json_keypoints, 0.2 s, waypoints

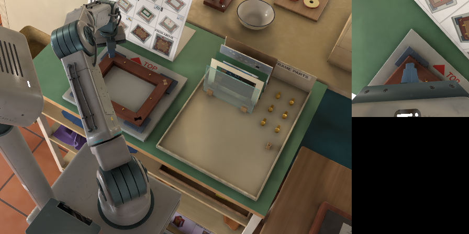R 543 379 50, 0 0 -100, 70 -71 0, 0. Base. Camera -280 -302 1319, 47 23 -85, 49 -87 4
{"arm": {"points": [542.9, 379.0, 169.9, 536.0, 386.5, 49.9, 550.0, 372.2, 49.9]}, "base": [0.0, 0.0, 0.000]}

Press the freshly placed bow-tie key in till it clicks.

{"arm": {"points": [541.9, 373.8, 190.0, 535.4, 381.6, 70.0, 549.5, 367.3, 70.0]}}
